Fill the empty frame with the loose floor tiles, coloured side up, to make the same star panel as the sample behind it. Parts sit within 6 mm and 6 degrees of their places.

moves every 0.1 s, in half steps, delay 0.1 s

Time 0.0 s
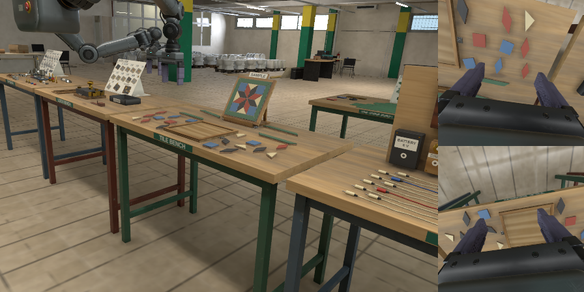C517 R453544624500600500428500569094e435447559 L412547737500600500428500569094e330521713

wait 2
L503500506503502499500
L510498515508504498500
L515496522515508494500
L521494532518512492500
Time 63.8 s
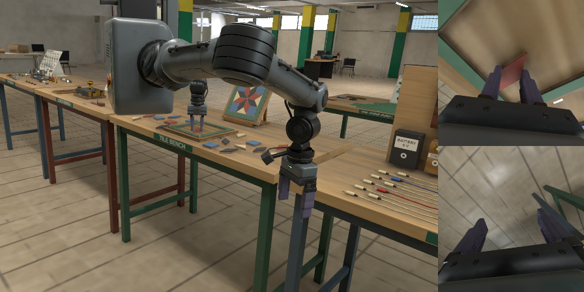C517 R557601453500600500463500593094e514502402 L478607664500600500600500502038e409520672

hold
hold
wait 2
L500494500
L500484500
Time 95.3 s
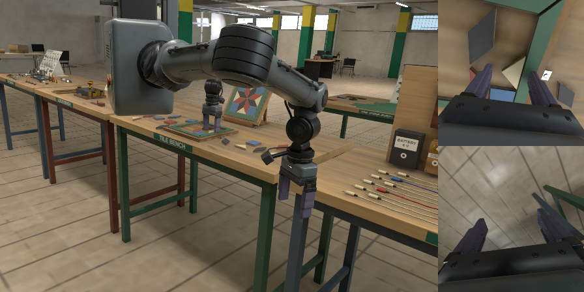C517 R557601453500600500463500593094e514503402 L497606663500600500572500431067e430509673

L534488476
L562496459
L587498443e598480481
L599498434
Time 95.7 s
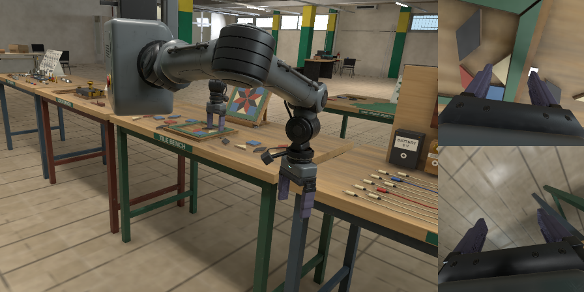C517 R557601453500600500463500593094e514503402 L504603658500600500572500431067e437507672

L602498433
L600502432
L600500432
L594502436500500500500
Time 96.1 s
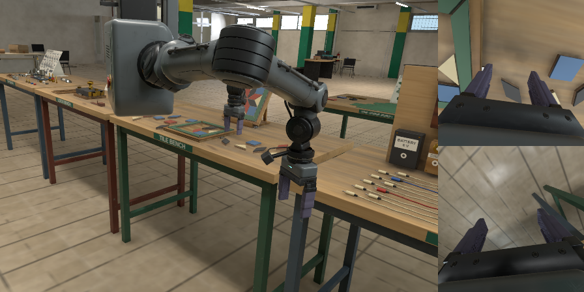C517 R557601453500600500463500593094e514503402 L526603644500600500572500431067e462505664

L582506443
L564510456
L544512470
L525512484
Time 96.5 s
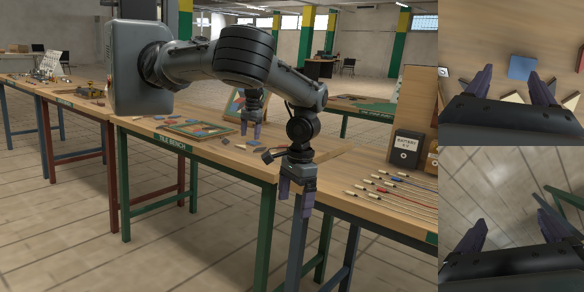C517 R558601453500600500463500593094e514503402 L544604631500600500572500431067e480507653

hold
hold
L499500502
hold
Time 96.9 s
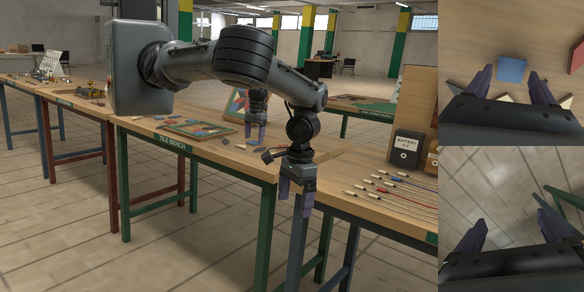C517 R557601453500600500463500593094e514503402 L547606629500600500572500431067e483508650

L500504500
L500514500
L498518499e505504496
L498516499e505500496
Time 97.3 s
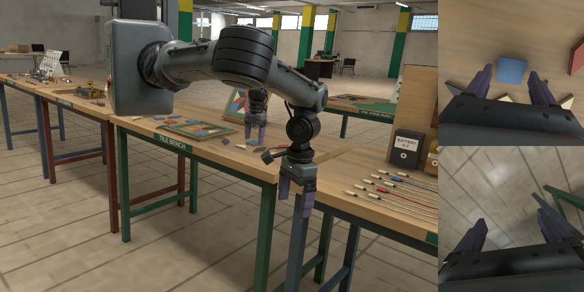C517 R557601453500600500463500593094e514503402 L548607629500600500572500431067e483509650

L500510500e500500500
L502506501e499504502
hold
hold
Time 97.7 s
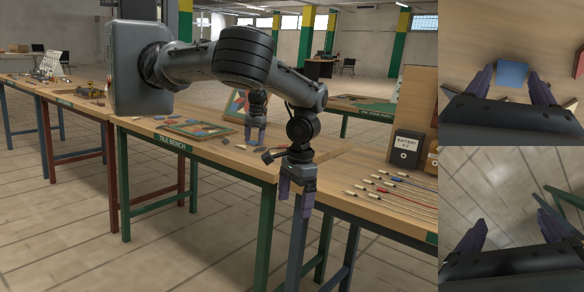C517 R557601453500600500463500593094e514504402 L547610629500600500572500431067e484510650

hold
L498500499500500500460
L498500499500500500460
L500500500500500500460
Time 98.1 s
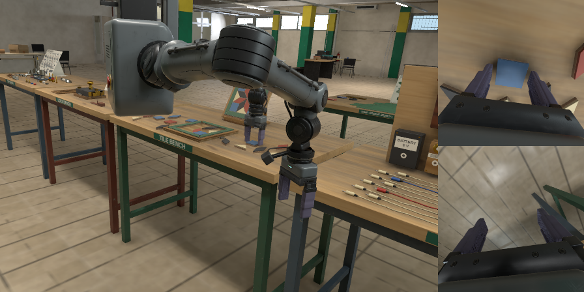C517 R557601453500600500463500593094e514503402 L547609629500600500572500431067e483510650

hold
L500500500500500500460
L500500500500500500490
L500488500500500500490
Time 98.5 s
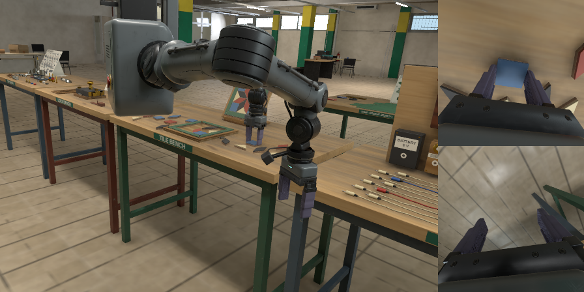C517 R557601453500600500463500593094e514503402 L547609629500600500572500431052e483510650

L500466500500500500490
L490454513
L474462534
L452478558
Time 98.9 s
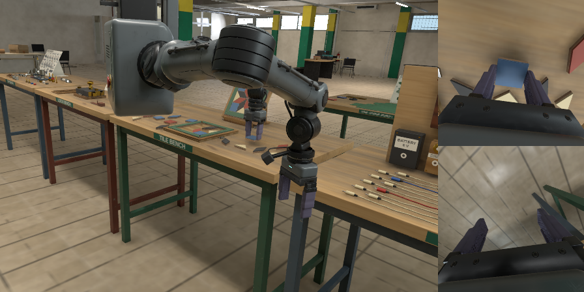C517 R558601453500600500463500593094e514503402 L546602631501600500572500431052e482506651

L432492581
L420498593
L418500594e411494548
L420500593e413496541
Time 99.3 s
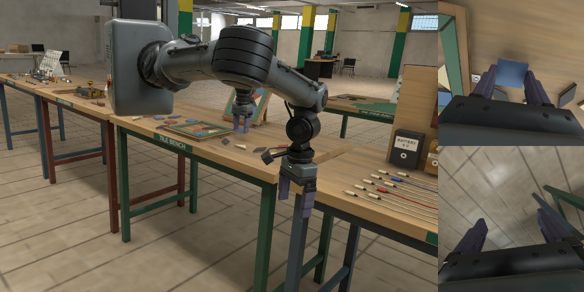C517 R557601454500600500463500593094e514503402 L531601649501600500572500431052e466505662

L422500594e414502534
L426500587500502500500e421504527
L434504577e432504519
L450506561
